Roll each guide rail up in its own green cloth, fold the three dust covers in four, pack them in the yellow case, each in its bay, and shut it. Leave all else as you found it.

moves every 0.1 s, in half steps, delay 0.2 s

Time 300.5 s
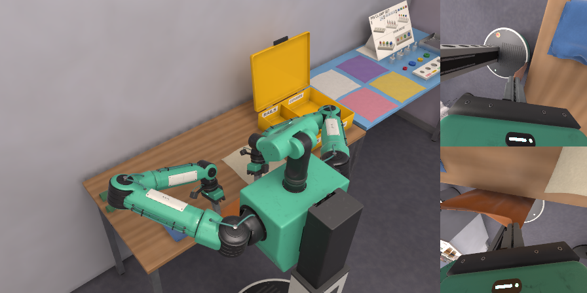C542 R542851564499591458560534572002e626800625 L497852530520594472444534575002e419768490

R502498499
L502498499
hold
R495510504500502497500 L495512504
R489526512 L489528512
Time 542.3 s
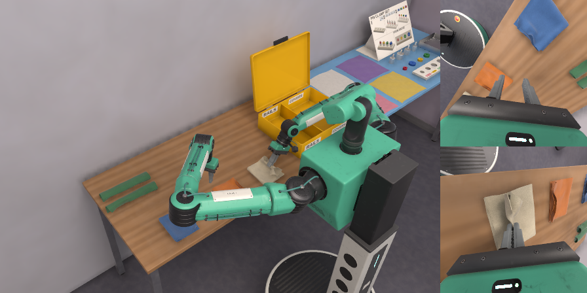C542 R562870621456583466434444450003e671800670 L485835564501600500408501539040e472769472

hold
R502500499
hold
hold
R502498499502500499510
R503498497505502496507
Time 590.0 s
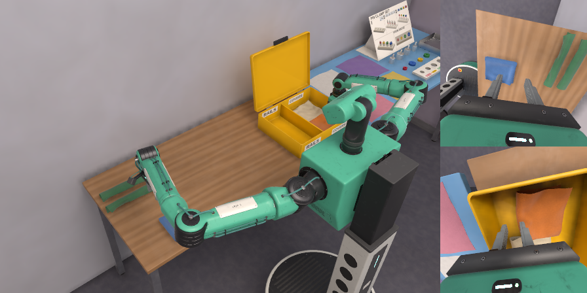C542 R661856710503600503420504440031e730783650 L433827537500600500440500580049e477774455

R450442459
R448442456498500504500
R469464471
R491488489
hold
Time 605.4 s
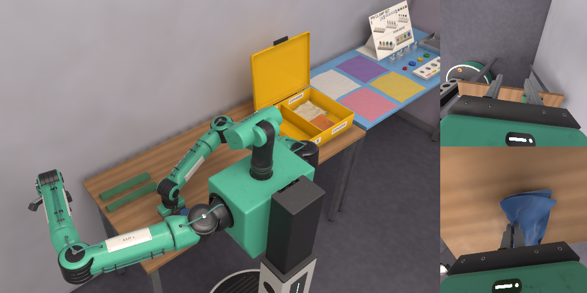C542 R450867536502600502580497560004e507794606 L349827508500600500440500580049e394775426

R510468505498500501500
R509468508498500501500
R511468509498500501500
R511468509498502501500
R512468511500506500500
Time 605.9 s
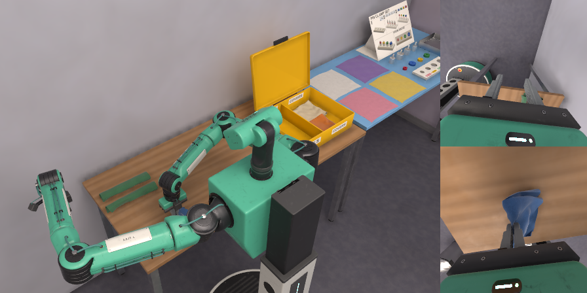C542 R452858538501600501580499560004e510790609 L349827508500600500440500580049e394775426

R513470512500508500500e508480509
R515470514500508500500e509478513
R516470515500506500500 Le500500503
R517470517500506500500
R516466518500508500500
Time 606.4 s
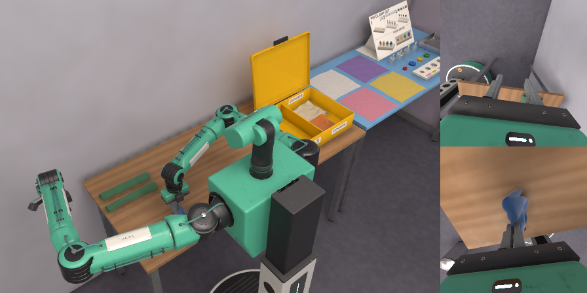C542 R455850541500600500583499555004e513785613 L350828508500600500440500580049e394775426

R520472520500508500500
R519470521500506500500
R517472520500506500500
R511482512
R507494505500502500500
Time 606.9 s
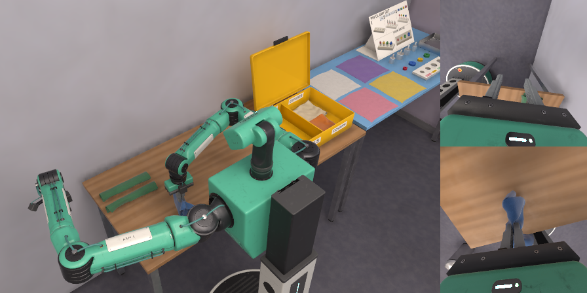C542 R459842547500600500587500550004e518780618 L349827508500600500440500580049e394774426

hold
hold
hold
hold
hold
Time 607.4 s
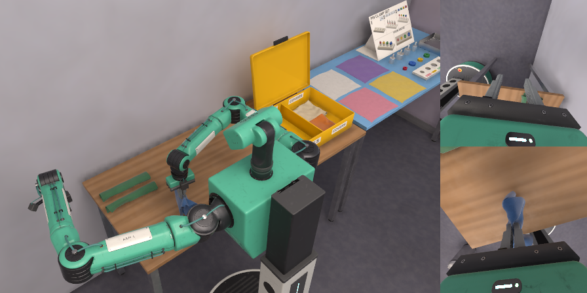C542 R460841548500600500588500548004e519780619 L349827508500600500440500580049e394774426

hold
hold
hold
R504496502500502500500
R520490517500514500500
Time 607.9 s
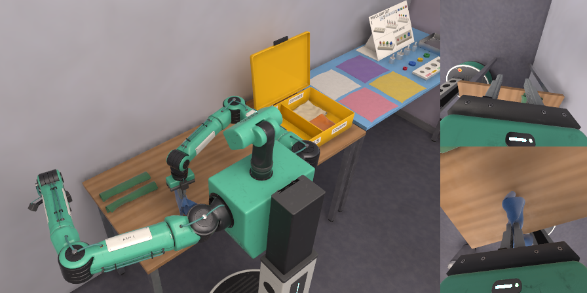C542 R460841548500600500588500548004e519780619 L349827508500600500440500580049e394774426

R538484534500526500500
R544482541500530500500
R545482543500530500500
R544482541500532500500
R544482541500532500500
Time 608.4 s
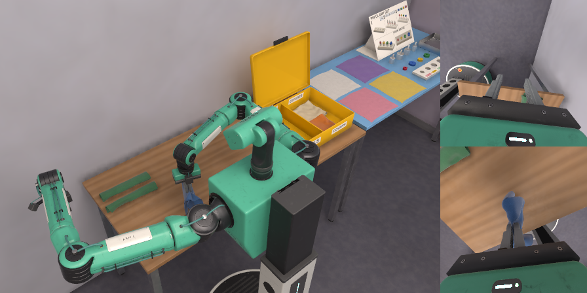C542 R470837558500600500597500525004e529778626 L349827508500600500440500580049e394774426

R547482541500530500500
R546482540500530500500
R546484540502532499500e554484525
R546486540502530499500
R546486540500530500500
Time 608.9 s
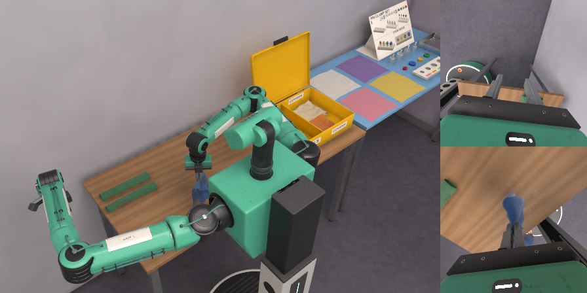C542 R481833568500600500600500498004e545775635 L349827508500600500440500580049e394774426

R546484540500530500500
R547486541500530500500
R548488540500532500500
R548490540500532500500
R547490538500530500500e565490510
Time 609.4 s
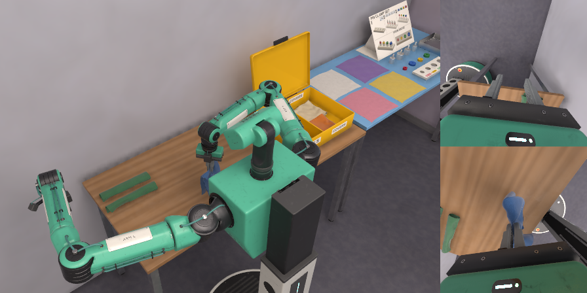C542 R493829579500600500595500468004e563773640 L349827508500600500440500580049e394774426

R547490538500530500500
R548492540500532500500
R550494539502530499500
R548492540502530499500
R550492539500532500500
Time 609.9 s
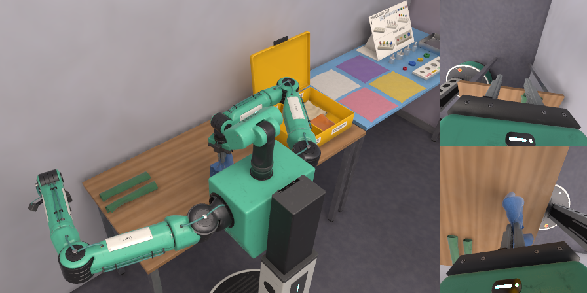C542 R506827590500600501582501442004e582772643 L349827508500600500440500580049e394774426

R550494539500532500500
R550494539500532500500
R549494537500532500500
R549494537500530500500e565498486
R550494539500530500500e568498483
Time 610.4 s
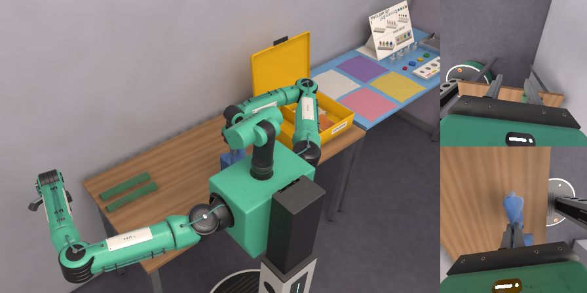C542 R519826601500600500560501420004e603773641 L349827508500600500440500580049e394774426

R550494539500532500500
R553494539500532500500
R552496537502530499500
R550496539502530499500
R551496540500532500500
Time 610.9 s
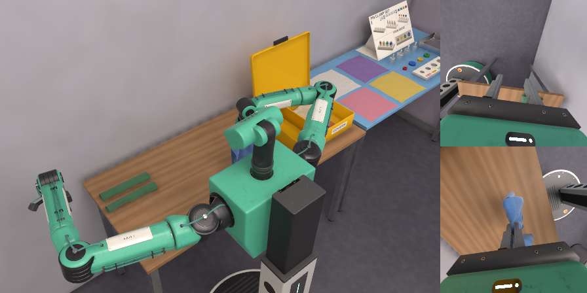C542 R532824612500600500534501406004e622774635 L350827508500600500440500580049e394774426

R551496540500532500500
R552496537500532500500
R553496539500532500500
R551496540500530500500
R551498540502530499500
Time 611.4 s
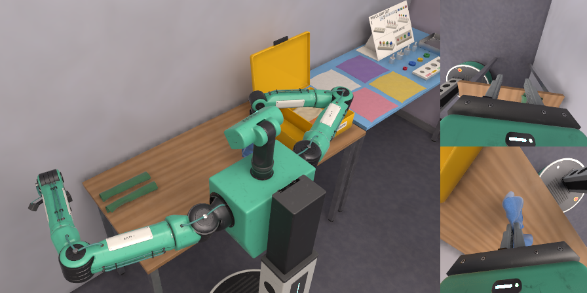C542 R546824623500600500503500400004e639777627 L350827508500600500440500580049e394774426

R553498539502532499500
R554498540500532500500
R553498542500528500500
R553498542500526500500
R555498542500526500500
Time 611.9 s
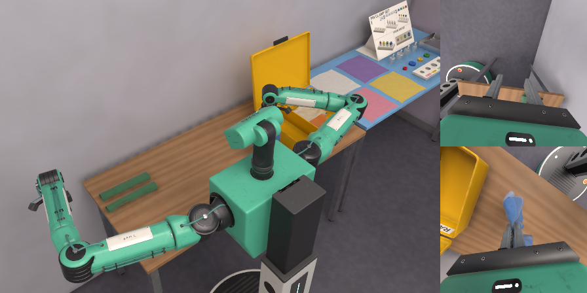C542 R560823635500600500474500403004e651780617 L350827508500600500440500580049e394774426

R557498540500526500500
R554498540500526500500
R554498540498526501500
R555498542498526501500
R555500542500524500500
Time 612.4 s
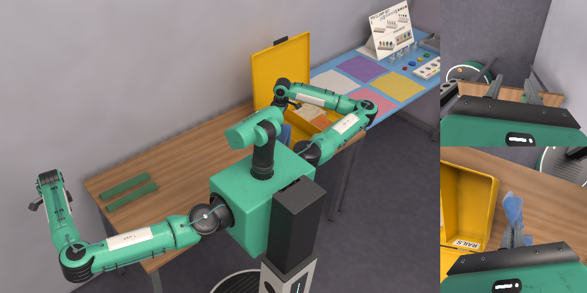C542 R576823646499600499451498413004e660781609 L350827508500600500440500580049e394774426

R555500542500524500500
R557498543500526500500
R557498543500526500500
R558498545500526500500e509506489
R558498545500526500500e506508492
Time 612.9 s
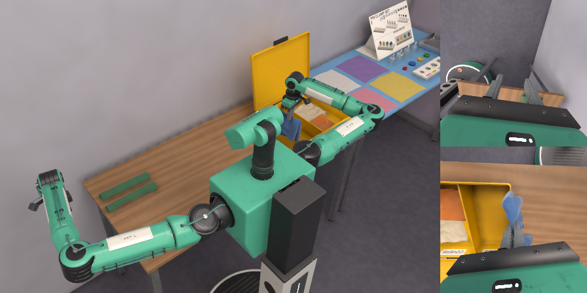C542 R591823659498600498431497428004e664782603 L350827508500600500440500580049e394774426

R554498540500524500500e503504495
R534498523e503500497
R510498505502504499500e500500500
R500498497e498500501
Re498500501
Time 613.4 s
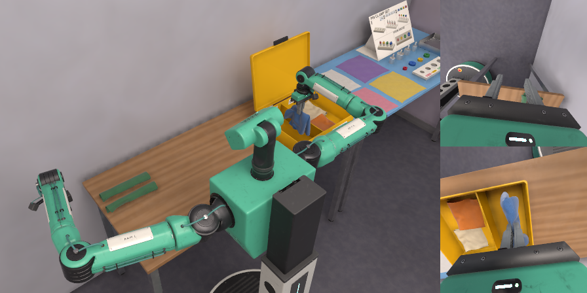C542 R602823667498600498420497440004e666783601 L350827508500600500440500580049e394775426

hold
hold
hold
hold
hold
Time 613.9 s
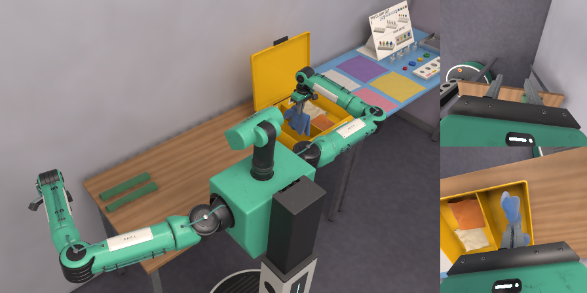C542 R602823667498600498420497440004e666783601 L350827508500600500440500580049e394775426

hold
hold
hold
hold
hold
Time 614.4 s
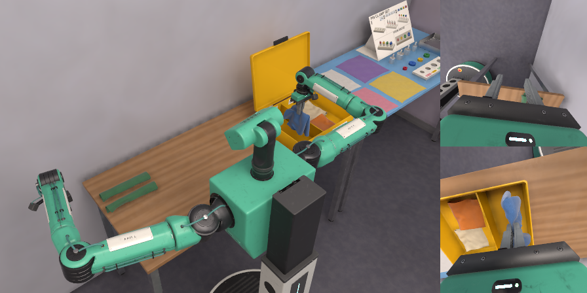C542 R602823667498600498420497440004e666783601 L350827508500600500440500580049e394775426

hold
hold
hold
hold
hold
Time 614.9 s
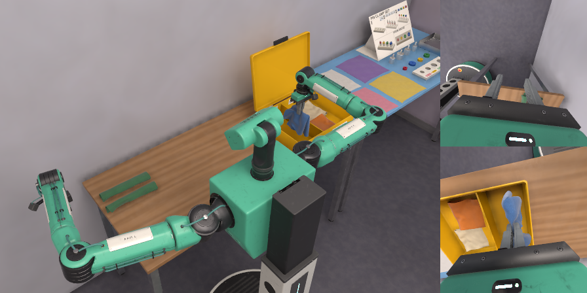C542 R602823667498600498420497440004e666783601 L350827508500600500440500580049e394775426

hold
hold
hold
hold
R515512511500500503500
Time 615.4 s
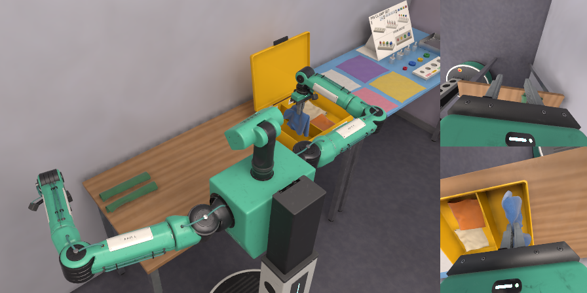C542 R602823667498600498420497440004e666783601 L350827508500600500440500580049e394775426

R530528522498500504500
R535534525497500503500
R532532525497500503500
R532532525498500504500
R534530523
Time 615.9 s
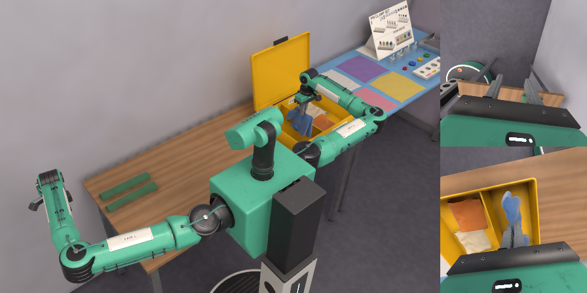C542 R608830673495600496420494440004e666783601 L350827508500600500440500580049e394775426

R534528523500500503500
R534530523497498503500
R535530525
R535528525500500503500
R537528524500502503500
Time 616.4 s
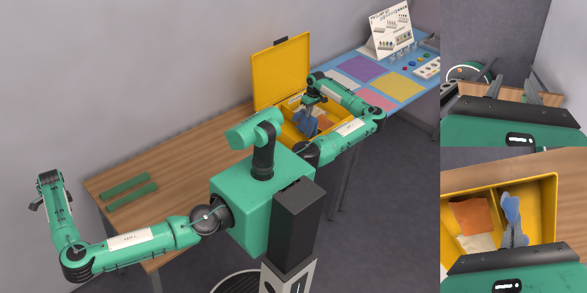C542 R618840681492600494421490440004e665783601 L350827508500600500440500580049e394775426

R538528525498500501500
R535528525498500501500
R533528522498500501500
R527530519500500503500
R526534517
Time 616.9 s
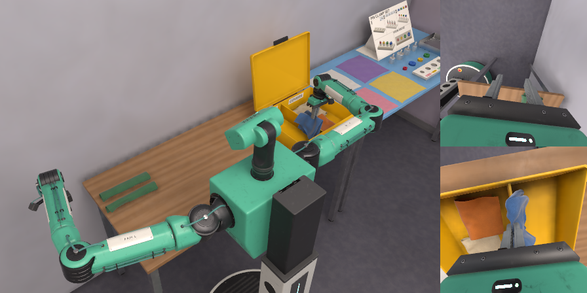C542 R627848687490599492421487440004e663783604 L350827508500600500440500580049e394775426

R525534516498500501500
R523528514498500501500
R520522514
R520516514
R519510513498500501500e488498513
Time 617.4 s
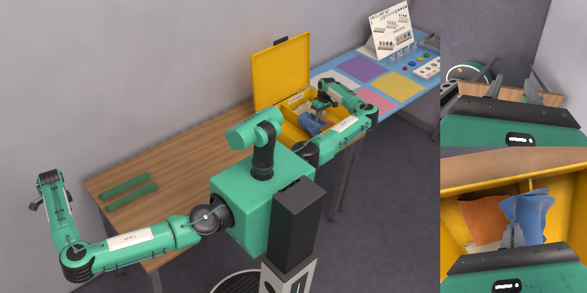C542 R634856692488599491421485440004e660784608 L350827508500600500440500580049e394775426

R521508511e488496513
R522508513e488498513
R522510516e485502516
R523510517500500503500e479500521 Le500498506
R527510519498500504500
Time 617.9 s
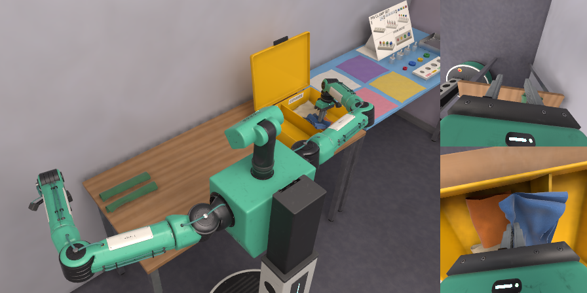C542 R640860697487599490421484440004e657784612 L350827508500600500440500580049e394774426

R528510520498500504500
R529512517497500503500
R527510516
R525508516498500501500
R523506514498500501500
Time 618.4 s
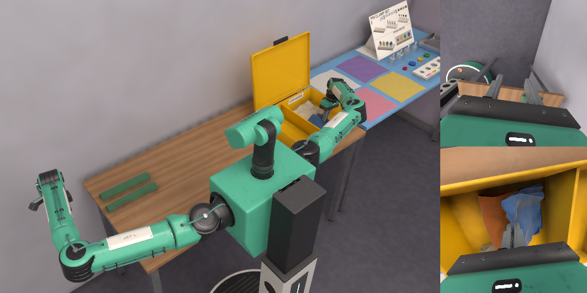C542 R647863702484598488422480441004e649786619 L350827508500600500440500580049e394774426

R520506514498500501500
R512502508
hold
hold
hold
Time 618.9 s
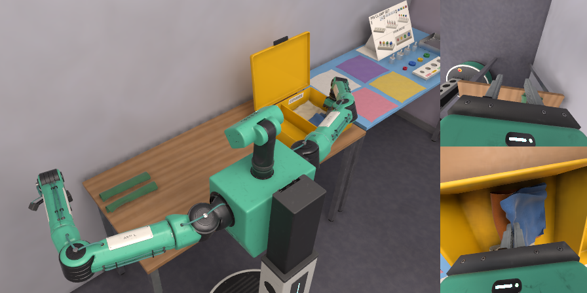C542 R651865706483598487422478441004e642789624 L350827508500600500440500580049e394774426

hold
hold
R497498497
hold
hold
hold
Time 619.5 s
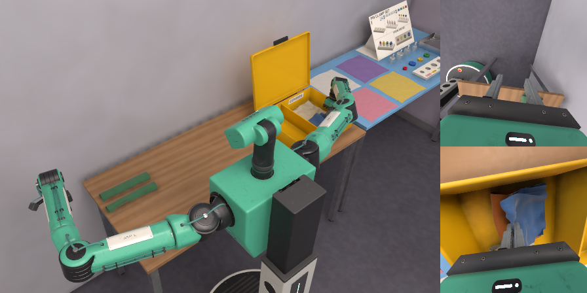C542 R651865705483598487422479441004e643789624 L350827508500600500440500580049e394774426

R502496499503500497506
R506496500505500496516
R510494502505502496500
R511494504503502495510
R511496504503500495500
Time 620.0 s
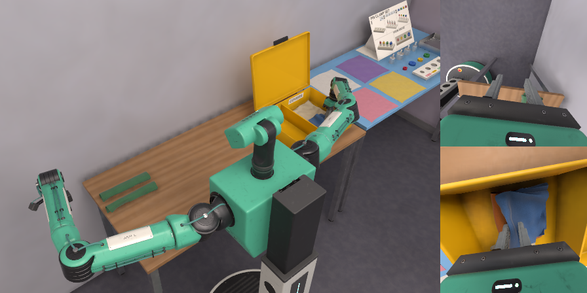C542 R652865706485598490421482441020e644788623 L350827508500600500440500580049e394774426

R511496506505500493500
R515494508506500492500
R516494510506500492500
R516494510506500492500
R515492511508500491500
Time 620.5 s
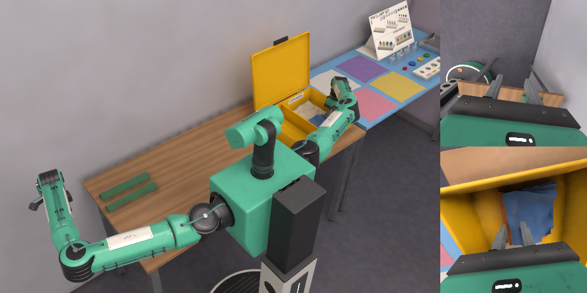C542 R656864708492599494420490440030e645788623 L350827508500600500440500580049e394774426

R514484509508500491500
R512474508508500491497
R510464505509500489497
R507458502509500489500
R499458496506500495503
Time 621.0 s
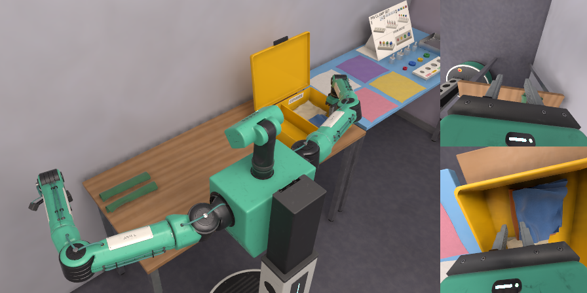C542 R659859711501600501420502440027e648785620 L350827508500600500440500580049e394774426

R491462489500500500504
R478464482497500503500
R468462475
R458462468498500504500
R449460460498500504504
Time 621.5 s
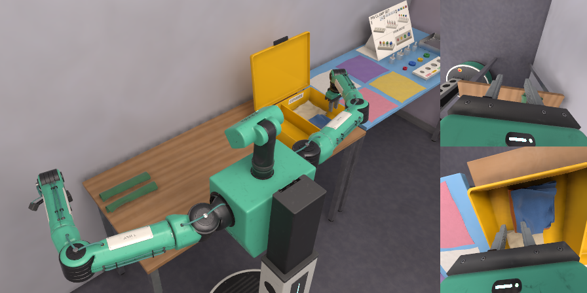C542 R655849708503600502420504440031e654783614 L350827508500600500440500580049e394774426

R440460457497500503500
R439464455497500503500
R461478471
R487492488
hold
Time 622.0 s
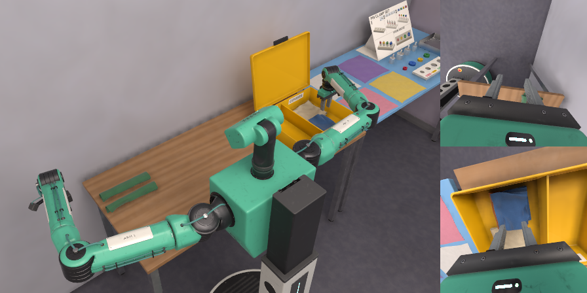C542 R641840698501600501420501440035e661782607 L350827508500600500440500580049e394774426

hold
hold
R508520527502500499492
R518540559505500496484
R518548566505500493500
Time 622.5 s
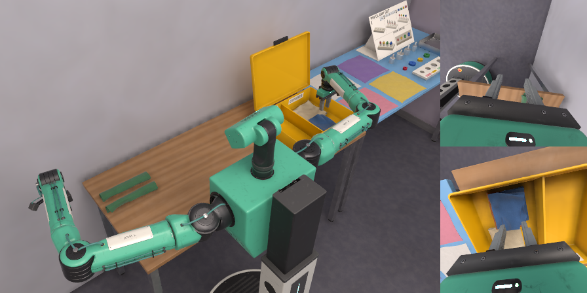C542 R642841701501600501420501440035e659782609 L350827508500600500440500580049e394774426

R518548559505500493492
R514544549506500495500
R513542539508500493495
R510540526506500492500
R506538516505500493500
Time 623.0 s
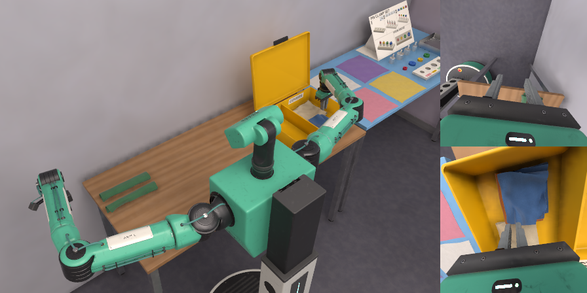C542 R646855716506600505420508441002e646785622 L350827508500600500440500580049e394774426

R504538507
R500540500
R499534496
R498524494
R493512492
